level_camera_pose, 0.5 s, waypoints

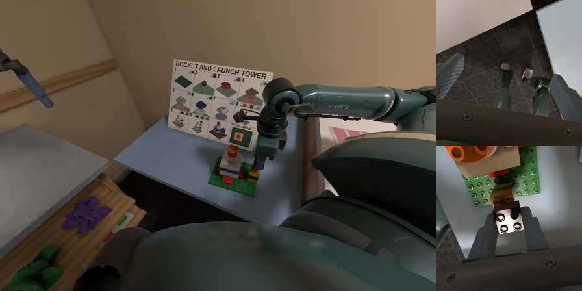R 128 353 278, 0 100 0, 31 0 95, 30. L -445 169 274, -1 100 0, 87 1 50, 110. Base. Head -30 46. Camera 1254, 0 72 70, 100 0 0
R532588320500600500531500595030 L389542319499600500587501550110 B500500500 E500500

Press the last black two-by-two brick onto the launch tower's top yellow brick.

R530590318500600499530501595020 L389542318
